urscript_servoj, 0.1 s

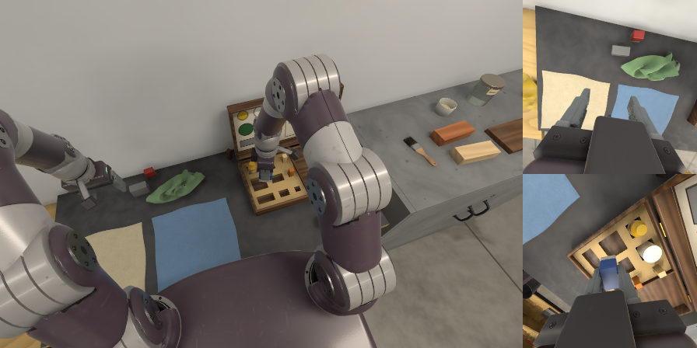R joints -6 35 23 97 1 25 -66, 452 -145 126, 0 0 -100, 95 -32 0, 29. L joints 20 25 13 109 6 23 -21, 449 321 216, 18 2 -98, 8 -100 -1, 70. Torso joints 833. Base. Head -14 57. Camera 11 -16 835, 52 -13 -84, -25 -97 0
servoj([-0.1078, 0.6144, 0.3993, 1.6860, 0.0112, 0.4359, -1.1436]) # right
rq_move(176) # right
servoj([0.3498, 0.4332, 0.2304, 1.8969, 0.1085, 0.4040, -0.3625]) # left
rq_move(65) # left
set_torso([0.833])
set_base([0.000, 0.000, 0.0000])
set_head([-0.2500, 0.9998])

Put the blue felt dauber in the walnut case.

servoj([-0.0648, 0.6376, 0.3848, 1.6528, -0.0076, 0.4646, -1.3268]) # right
rq_move(188) # right
servoj([0.3496, 0.4334, 0.2303, 1.8968, 0.1073, 0.4042, -0.3612]) # left
